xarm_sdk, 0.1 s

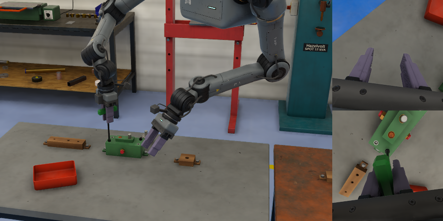R 340 -273 165, 0 0 -100, -1 100 0, 22. L 354 58 179, 62 -12 -78, -18 -98 0, 52. Base. Camera 1127 1268 971, -52 -75 -41, -82 57 0
right.set_servo_cartesian([339.9, -273.1, 165.0, -180.0, 0.2, -179.6])
right.set_gripper_position(196)
left.set_servo_cartesian([353.8, 57.5, 178.7, 179.7, -39.0, -10.0])
left.set_gripper_position(469)
base.move(0.0, 0.0, 0.0)

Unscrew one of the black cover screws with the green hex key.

right.set_servo_cartesian([339.9, -273.1, 165.0, -180.0, 0.2, -200.6])
right.set_gripper_position(4)
left.set_servo_cartesian([354.0, 57.4, 178.9, 179.7, -39.1, -10.2])
